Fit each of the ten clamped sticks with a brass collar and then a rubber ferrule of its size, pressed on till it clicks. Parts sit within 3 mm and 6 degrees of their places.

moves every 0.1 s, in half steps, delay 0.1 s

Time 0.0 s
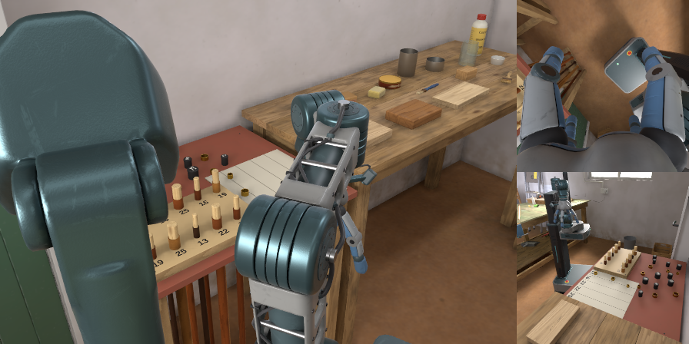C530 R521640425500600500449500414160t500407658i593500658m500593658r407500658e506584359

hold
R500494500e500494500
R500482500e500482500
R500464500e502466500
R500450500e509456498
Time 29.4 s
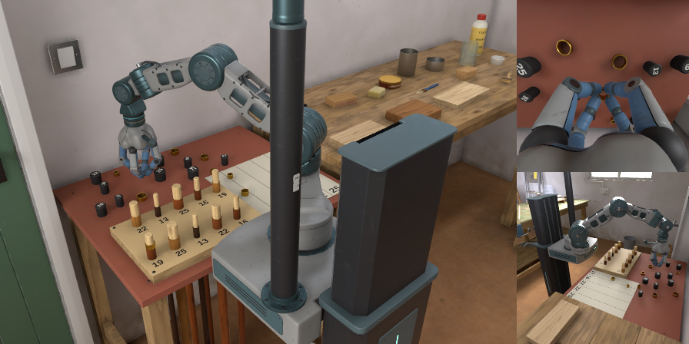C530 R412683568499600501401499510014t500485656i516500656m500519657r482500657e476590538

R597460447t500518490
R597462445
R599464445e598456461
R599466447
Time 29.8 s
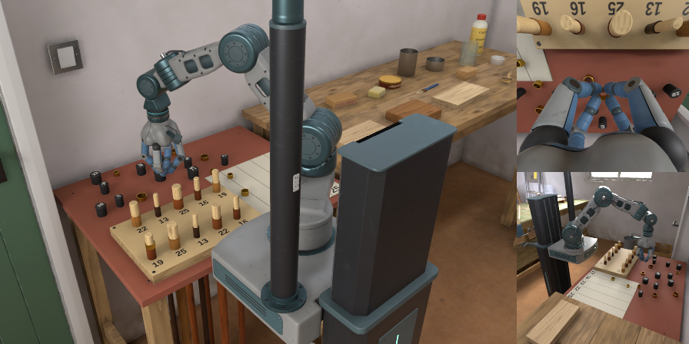C530 R430676558499600501401499510014t500485656i516500656m500519657r482500657e491580533

R587474455
R566484462
R545494474
R528500484
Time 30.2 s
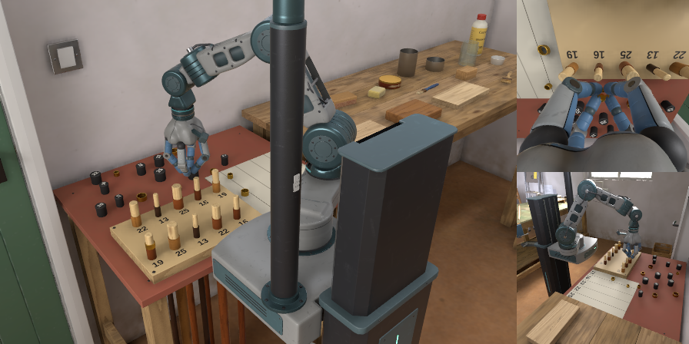C530 R448671548499600501401499510014t500485656i516500656m500519657r482500657e510572524

R514504493
R504504499
R500502500t500517490i472501481m499469479r531501479
hold
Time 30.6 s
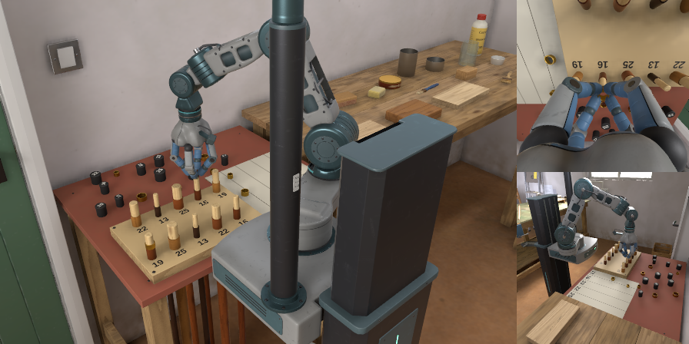C530 R451671546500600500401500510014t500485656i516500656m500519657r482500657e511572524

hold
hold
R502504499503500505500i472501482m499469479r531501480
R505510497506500508500
R507514497504500507500
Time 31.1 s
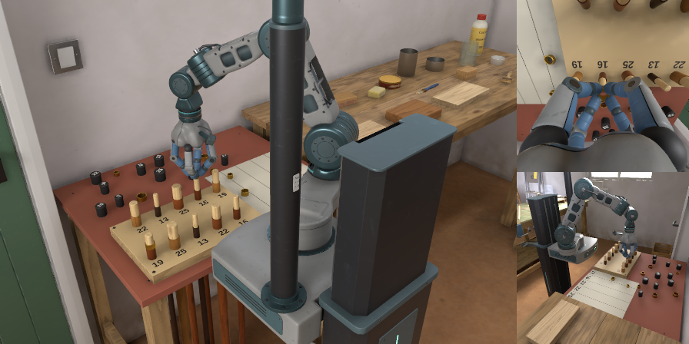C530 R451672546499600501401499510014t500485656i516500656m500519657r482500657e511572523

R502516499i472501481m499469479r531501479
R500528500i472501482m499469479r531501480
R500536500i472501482m499469479r531501480
R500538500i472501482m499469479r531501480
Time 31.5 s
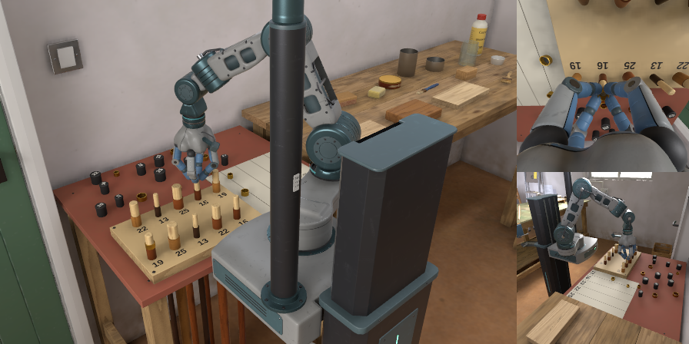C530 R452677546496600503401496510014t500485656i516500656m500519657r482500657e511573523

R500534500i472501482m499469479r531501480
R500524500i472502482m499469479r531502480
R500514500t500517491i472502482m499469479r531502480
Ri472502482m499469479r531502480
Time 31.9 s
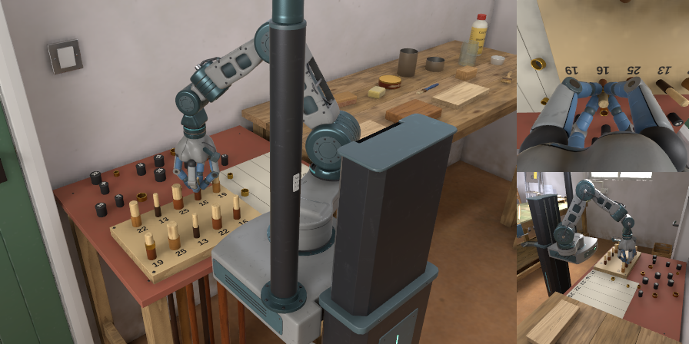C530 R452682546496600503401496510014t500485656i516500656m500519657r482500657e509574524

Ri472502482m499469479r531502480
Ri472502482m499469479r531502479
Ri472502482m499469478r531502479
Ri472502482m499469479r531502479
Rt500509496i485501492m499483491r517501491
R500500500t500501500i499500500m500500501r500500501
Rt500498500i502500500m500502500r498500500
R500500500t500496500i504500500m500504500r496500500
R500486500t500488500i511500500m500510499r490500499
R500462500t500486500i513500500m500512500r488500500
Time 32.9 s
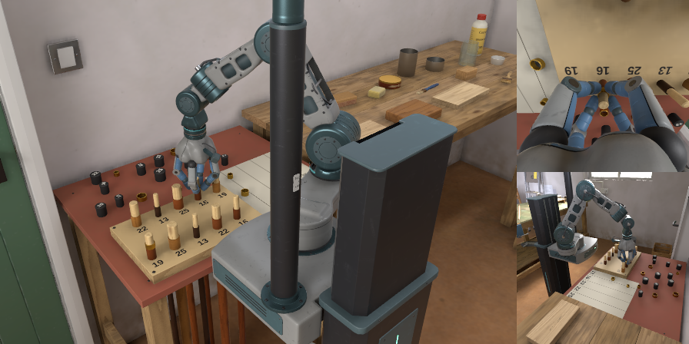C530 R452683546496600503401495510020t500482657i518500657m500522657r480500657e508574524

R499436506t500491500i509500500m500506500r492500500
R494418517i504500500r497500500
R484422539
R474444568t500500501
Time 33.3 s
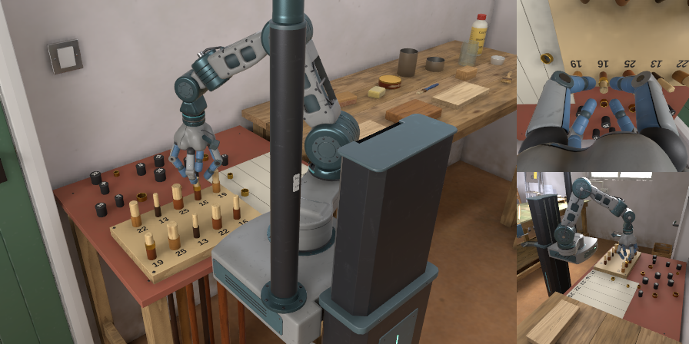C530 R451669548495600503401495510041t500470657i529500657m500530657r470500657e514570523

R467472589
R462494600500500498500
R462508600e446538553
R462516598
